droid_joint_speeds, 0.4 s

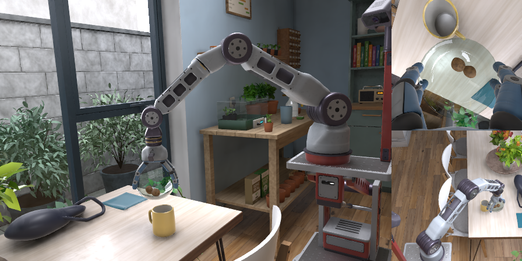R joints 47 52 80 -1 48 7, 734 -488 142, 0 -1 -100, 59 -81 1, 126, tips 19 -71 147, 18 77 144, -18 75 143, -18 -69 146. Torso joints 412. Camera 1528 298 513, -79 -59 -16, -59 81 -5

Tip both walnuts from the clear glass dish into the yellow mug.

[-0.17, -0.03, 0.08, -0.36, -0.06, -0.10, 0.07, -0.001, 0.003, 0.000, 0.000, 0.000, 0.000, 0.000, 0.000, 0.000, 0.003, -0.001, -0.002, 0.000]
